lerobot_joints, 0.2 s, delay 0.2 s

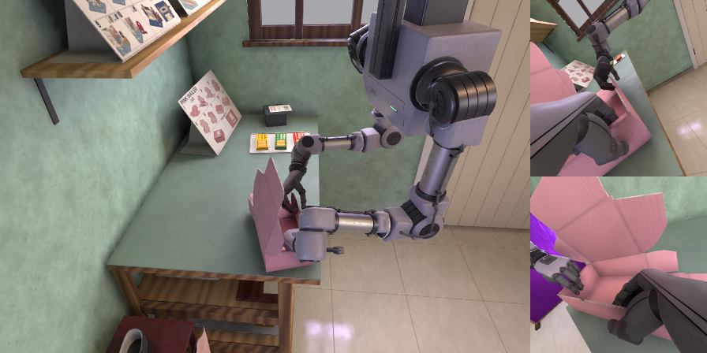R joints -25 -2 119 53 -69 6, 293 -70 862, -22 82 -54, 97 16 -16, 15, tips 15 31 124, 22 62 125, 5 62 125, -12 62 122, -31 63 110. L joints -5 -2 112 44 -103 -81, 341 126 849, 2 -14 -99, 5 99 -14, 12, tips 15 -34 124, 22 -60 125, 5 -62 125, -12 -42 60, -27 -38 58. Torso joints 532. Base. Camera 553 811 1653, -13 -80 -58, -98 19 -4
{"right_j1.pos": -25.4, "right_j2.pos": -1.5, "right_j3.pos": 119.2, "right_j4.pos": 52.5, "right_j5.pos": -68.5, "right_j6.pos": 5.6, "right_grip.pos": 16, "right_thumb_x.pos": 15.1, "right_thumb_y.pos": 31.5, "right_thumb_z.pos": 123.9, "right_index_x.pos": 21.8, "right_index_y.pos": 61.6, "right_index_z.pos": 125.2, "right_middle_x.pos": 5.0, "right_middle_y.pos": 61.6, "right_middle_z.pos": 125.1, "right_ring_x.pos": -12.1, "right_ring_y.pos": 62.4, "right_ring_z.pos": 121.8, "right_little_x.pos": -31.4, "right_little_y.pos": 63.0, "right_little_z.pos": 109.5, "left_j1.pos": -5.1, "left_j2.pos": -2.2, "left_j3.pos": 112.3, "left_j4.pos": 44.4, "left_j5.pos": -103.4, "left_j6.pos": -81.2, "left_grip.pos": 12, "left_thumb_x.pos": 14.8, "left_thumb_y.pos": -34.0, "left_thumb_z.pos": 124.4, "left_index_x.pos": 21.6, "left_index_y.pos": -59.6, "left_index_z.pos": 125.0, "left_middle_x.pos": 5.0, "left_middle_y.pos": -62.1, "left_middle_z.pos": 124.8, "left_ring_x.pos": -11.6, "left_ring_y.pos": -41.7, "left_ring_z.pos": 59.7, "left_little_x.pos": -27.1, "left_little_y.pos": -37.9, "left_little_z.pos": 58.2, "t1.pos": 531.7, "forward.pos": 0.0, "left.pos": 0.0, "turn_left.pos": 0.0}

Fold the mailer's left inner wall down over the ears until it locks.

{"right_j1.pos": -25.4, "right_j2.pos": -1.5, "right_j3.pos": 119.3, "right_j4.pos": 52.5, "right_j5.pos": -68.5, "right_j6.pos": 5.6, "right_grip.pos": 15, "right_thumb_x.pos": 15.2, "right_thumb_y.pos": 30.8, "right_thumb_z.pos": 123.9, "right_index_x.pos": 22.1, "right_index_y.pos": 62.2, "right_index_z.pos": 125.2, "right_middle_x.pos": 5.0, "right_middle_y.pos": 61.4, "right_middle_z.pos": 125.1, "right_ring_x.pos": -12.4, "right_ring_y.pos": 62.0, "right_ring_z.pos": 121.8, "right_little_x.pos": -31.8, "right_little_y.pos": 63.1, "right_little_z.pos": 109.6, "left_j1.pos": -4.6, "left_j2.pos": -1.4, "left_j3.pos": 112.3, "left_j4.pos": 47.5, "left_j5.pos": -104.3, "left_j6.pos": -78.8, "left_grip.pos": 17, "left_thumb_x.pos": 14.8, "left_thumb_y.pos": -31.3, "left_thumb_z.pos": 124.3, "left_index_x.pos": 21.5, "left_index_y.pos": -62.9, "left_index_z.pos": 125.7, "left_middle_x.pos": 5.0, "left_middle_y.pos": -62.8, "left_middle_z.pos": 125.6, "left_ring_x.pos": -11.4, "left_ring_y.pos": -39.4, "left_ring_z.pos": 66.2, "left_little_x.pos": -27.1, "left_little_y.pos": -37.9, "left_little_z.pos": 59.7, "t1.pos": 531.7, "forward.pos": -0.1, "left.pos": -0.1, "turn_left.pos": 0.0}
